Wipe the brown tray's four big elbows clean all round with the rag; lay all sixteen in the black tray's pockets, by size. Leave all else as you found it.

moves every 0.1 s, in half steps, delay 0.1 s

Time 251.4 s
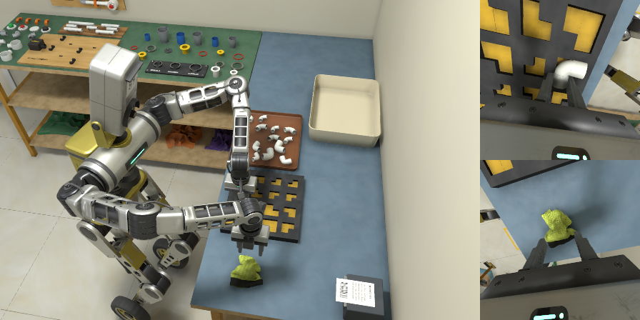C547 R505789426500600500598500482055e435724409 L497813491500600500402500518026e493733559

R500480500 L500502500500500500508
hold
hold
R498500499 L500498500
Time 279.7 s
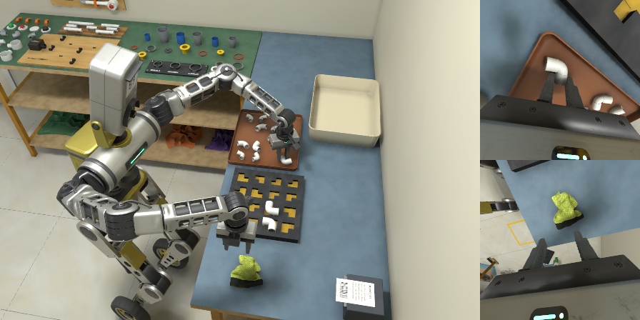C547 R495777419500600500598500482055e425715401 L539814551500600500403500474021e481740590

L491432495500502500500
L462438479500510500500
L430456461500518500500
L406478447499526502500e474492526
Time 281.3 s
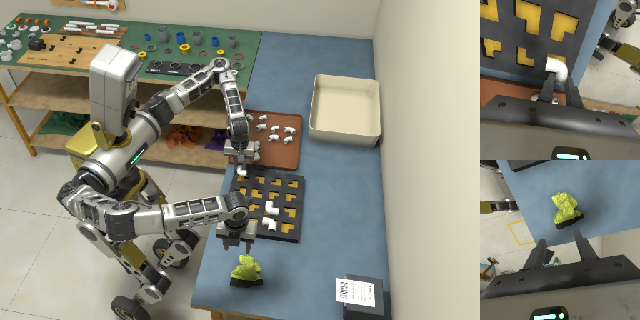C547 R495777419500600500598500482055e425715401 L495804526500600500401500514021e476737595

L502530501e504500498
L502536501
L501534503
L499524502
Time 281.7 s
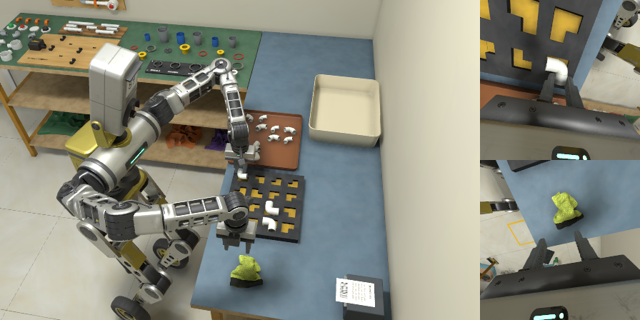C547 R495777419500600500598500482055e425715401 L495811527500600500401500514021e477738594

L500514500
L500506500
L500504500500500500510
L500502500500500500508
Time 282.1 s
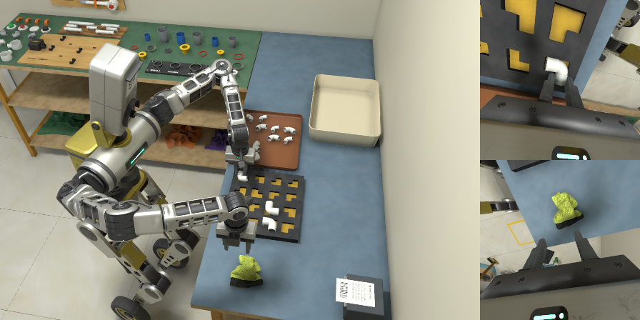C547 R495777419500600500598500482055e425715401 L495813527500600500401500513029e477739594

hold
hold
L500498500
L500488500
L499472502500500500507
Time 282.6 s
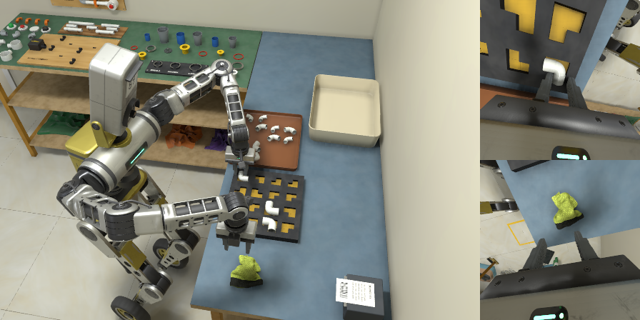C547 R495777419500600500598500482055e425715401 L495813527500600500401500514029e477739594

L504452512500504500500
L511442528500510500500
L523456561500522500500
L535482592500534500500
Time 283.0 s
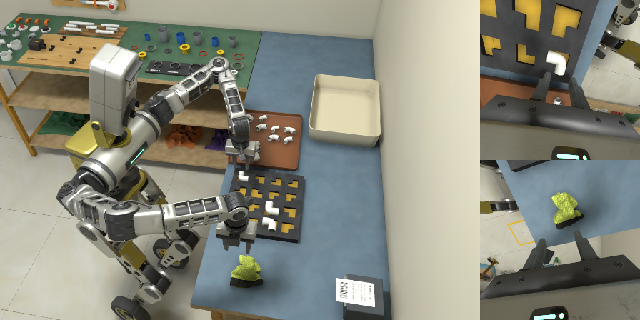C547 R495777418500600500598500482055e425715401 L497803531500600500402500519036e471739600

L540496610500538500500
L543500613502540501500
L543500613503542499500
L540504610501540498500
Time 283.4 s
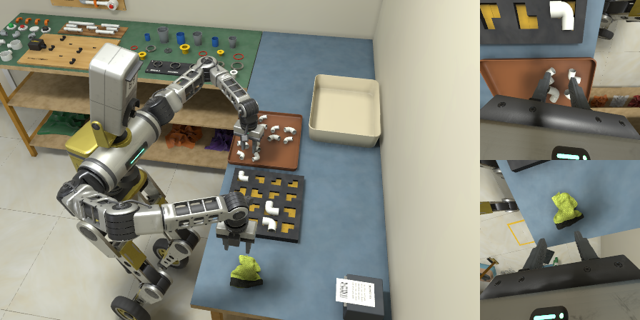C547 R495777419500600500598500482055e425715401 L506801554500600500411500546036e458746610

L534518589500532500500
L526532565502524501500
L514532534503514499500
L504522512501506498500
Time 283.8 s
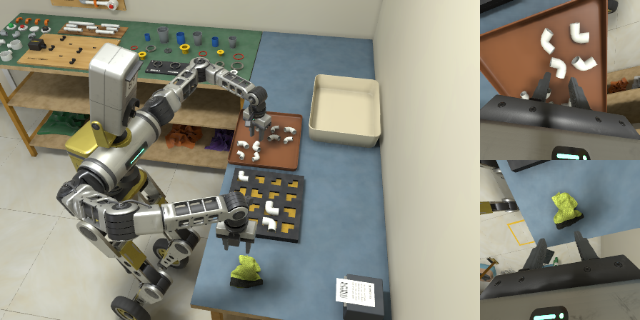C547 R495777419500600500598500482055e425715401 L513806572500600500423500563036e453748612

L499512502
L500504500
hold
hold
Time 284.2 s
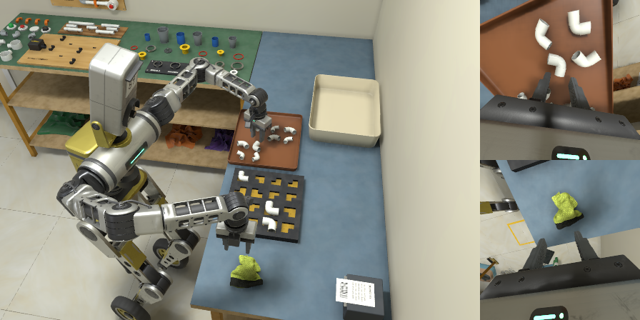C547 R495777419500600500598500482055e425715401 L513808572500600500424500565036e453749613

L501514498
L501528498
L500534500
L500530500500498500500
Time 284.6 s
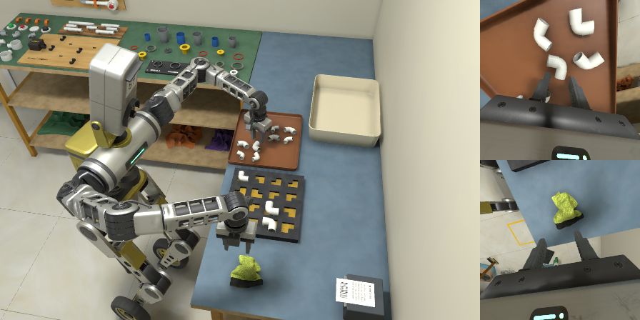C547 R495777419500600500598500482055e425715401 L513813572500600500424500565036e453748612

L500522500
L500514500
hold
L500502500500500500464
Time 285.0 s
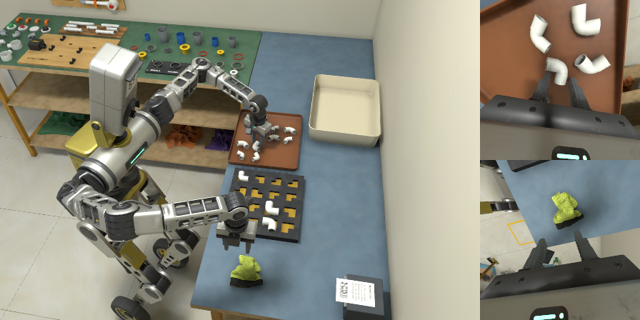C547 R495777419500600500598500482055e425715401 L513816572500600500423500564036e454748612

hold
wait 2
L500498500
L500486500
L498470499
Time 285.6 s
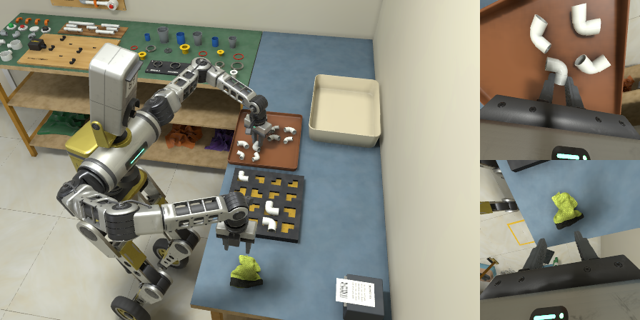C547 R495777419500600500598500482055e425715401 L513816572500600500423500564021e454748612

L499448497
L500430488500498500500
L497438451500488500500
L496458411500478500500
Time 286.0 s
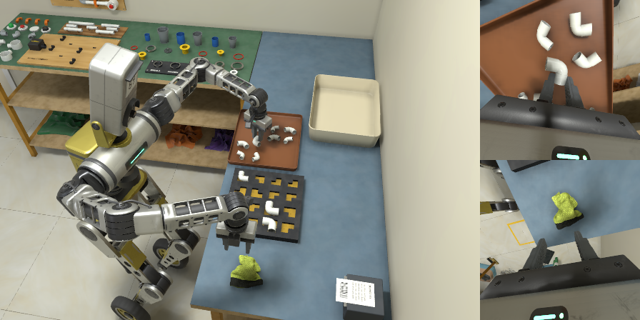C547 R495777419500600500598500482055e425715401 L513804570501600500422501562021e455747612

L495480386502472501500
Re502500501 L494494376499470502500e574462449
L493500371497470501500
L494500372498468499500
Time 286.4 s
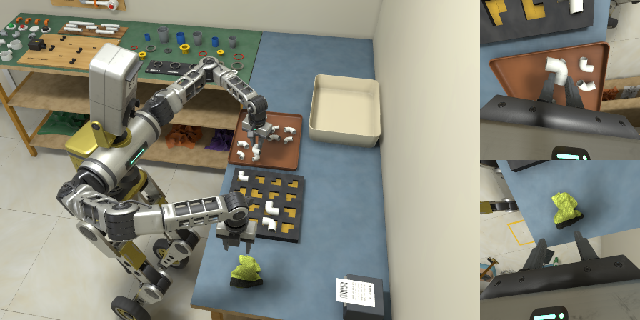C547 R495777419500600500598500482055e425715401 L511800545500600500411500545021e470740601

L492502373500468500500
L493502374500468500500
L494506381498470499500e558476409
L496512396498474499500e546482413
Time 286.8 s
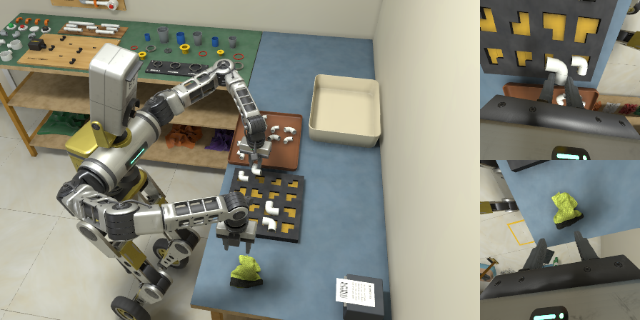C547 R495777419500600500598500482055e425715401 L509801518500600501403500524021e485734582

L497518437498484499500
L499520476
L501512498
L502504501
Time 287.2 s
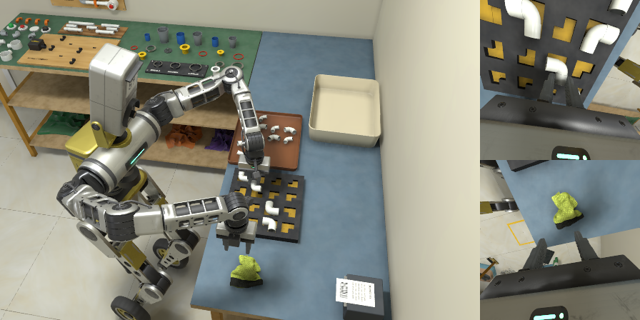C547 R495777419500600500598500482055e425715401 L509804506500600500401500514021e489734574

hold
hold
L499516502500498500500
L499530502
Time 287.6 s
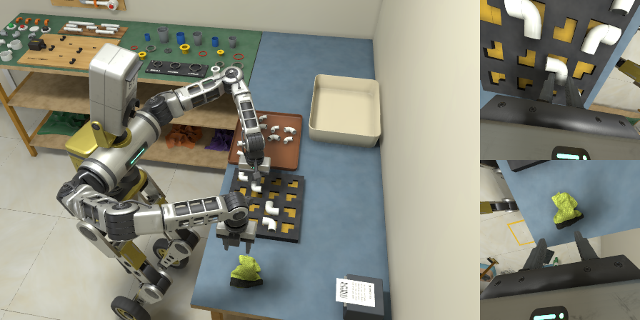C547 R495777419500600500598500482055e425715401 L509805507500600500401500514021e489734574

L502536501
L502532501
L500524500
L500514500
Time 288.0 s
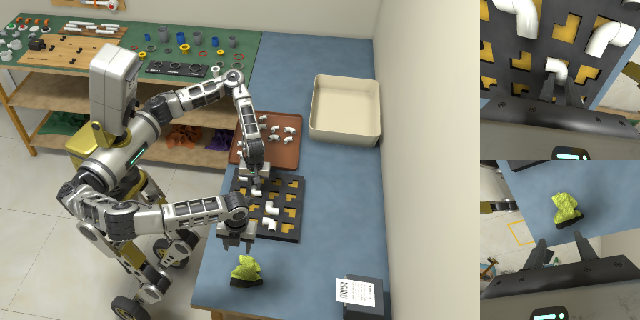C547 R495777419500600500598500482055e425715401 L509812507500600500401500513021e489737573

L500506500
L500504500499500502510
L501502498499500502508
hold
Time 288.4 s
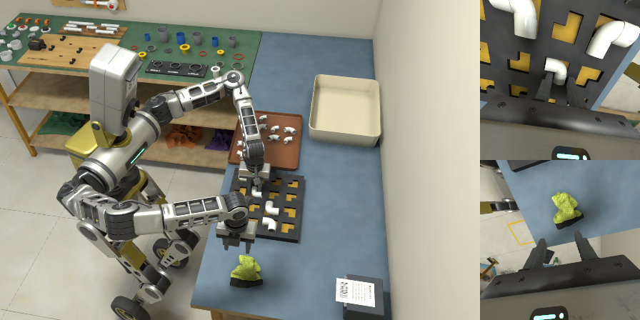C547 R495777419500600500598500482055e425715401 L509813507500600500401500513029e490738573

hold
L498498499
L500488500
L499472502500500500507
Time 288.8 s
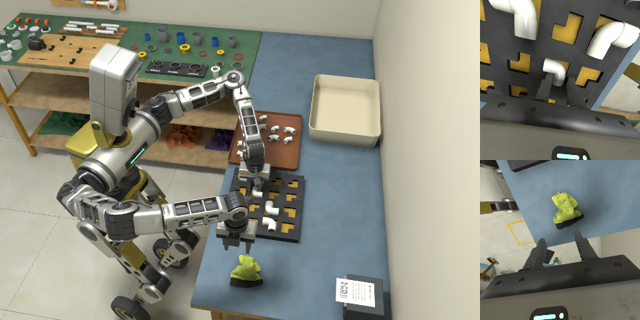C547 R495777419500600500598500482055e425715401 L509812507500600500401500513029e489737573

L498452515500496500500
L496440533500492500500
L490456569502484501500e464484562
L486482602502478501500
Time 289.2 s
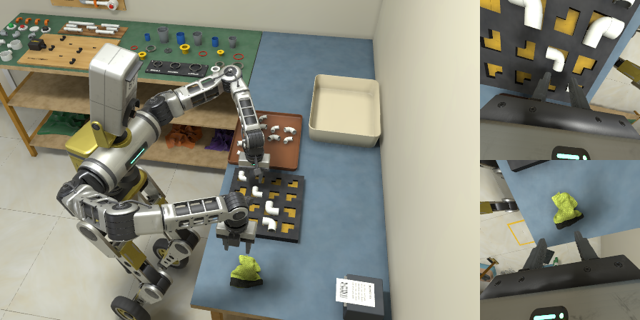C547 R495777418500600500598500482055e425715401 L508802514500600500400500507036e485734582

L483498619500474500500
L482502621500472500500
L482500621502472501500
L482500621502474501500
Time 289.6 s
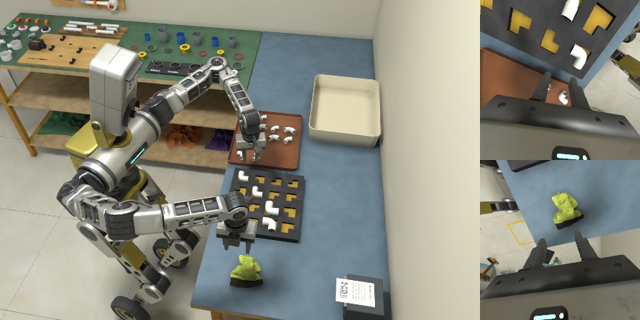C547 R495777419500600500598500482055e425715401 L504802540500600499401500487036e468741602

L484500622503474499500
L484504617502474501500
L488518596500478500500
L491530572500484500500
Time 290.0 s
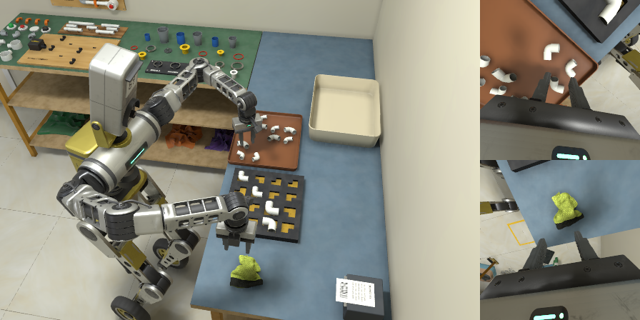C547 R495777419500600500598500482055e425715401 L501803564500600499405500469036e449750614

L495530539502492501500
L499524513
Le501508498
L500504500
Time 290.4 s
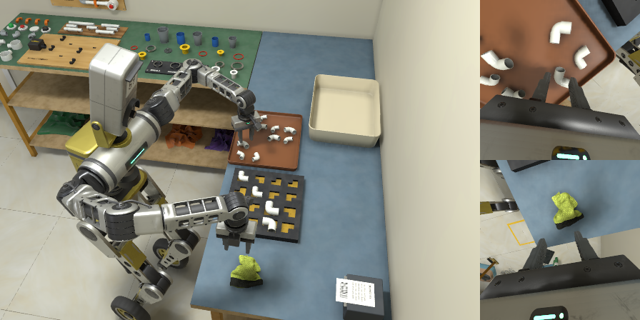C547 R495777418500600500598500482055e425715401 L500808569499600500406499465036e445753615

hold
hold
L501514498501498498500
L502528497
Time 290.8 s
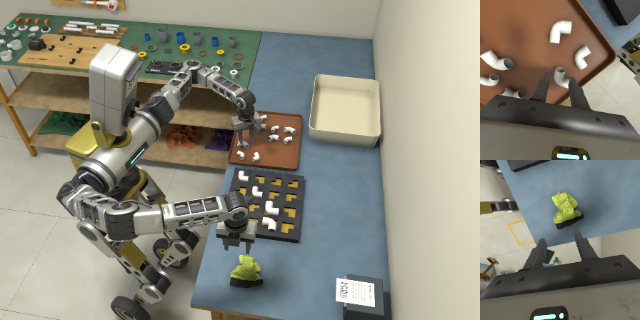C547 R495777419500600500598500482055e425715401 L501809569500600500406500465036e445753615

L501532498
L501530498
L500522500
L500514500
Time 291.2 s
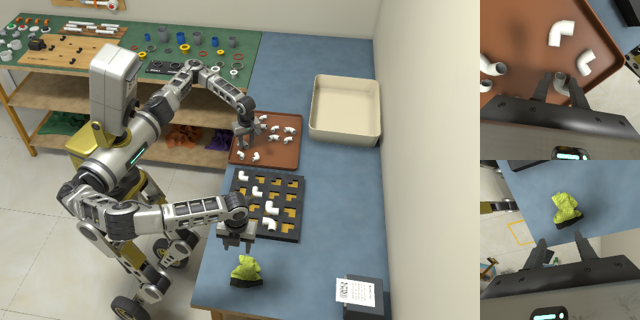C547 R495777419500600500598500482055e425715401 L501816569500600500406500465036e446752615

hold
L500502500500500500464
hold
hold
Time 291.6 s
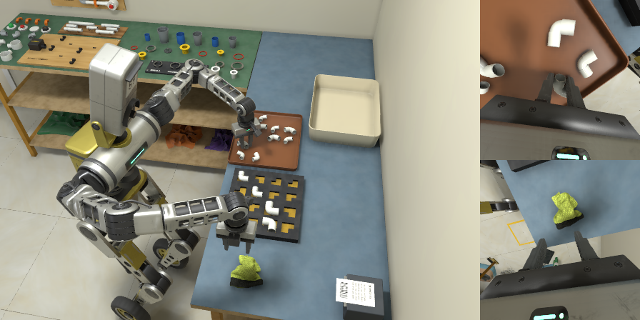C547 R495777419500600500598500482055e425715401 L501816569500600500406500465021e446752615

hold
L500498500
L500486500
L500472500
L501450498
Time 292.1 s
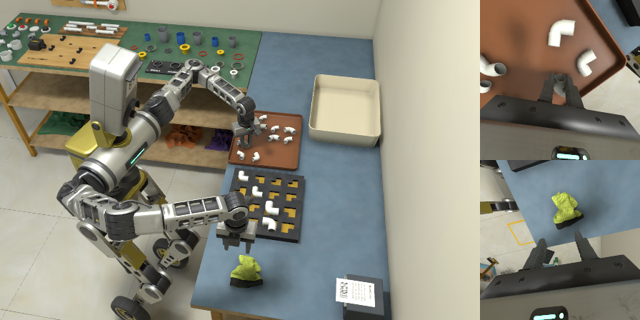C547 R495777419500600500598500482055e425715401 L501813569500600500406500465021e446752615

L502432489500502500500
L504438455500506500500
L507458417500512500500
L509478390500516500500
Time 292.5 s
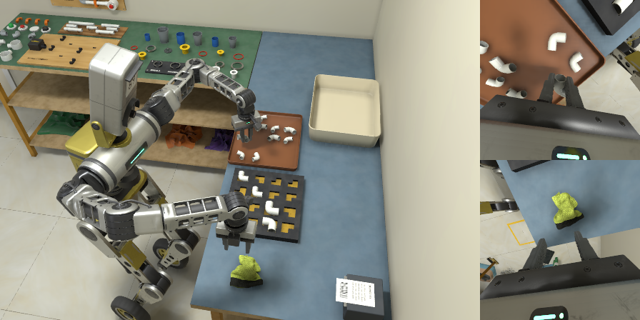C547 R495777419500600500598500482055e425715401 L502801559501600500405501469021e453749613

L509492379499516502500
L509500374499516502500e597450431
L511502375500518500500e592450420
L511500375498518499500e583456410
